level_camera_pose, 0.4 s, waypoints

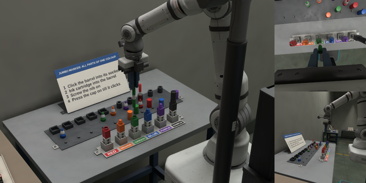R -20 803 1461, 0 100 1, 81 -1 59, 12. Base. Camera 1036, 0 49 87, 100 1 0
R495701615500600501581499559012 B500500500

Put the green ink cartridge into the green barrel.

R496705611500600500581500559010
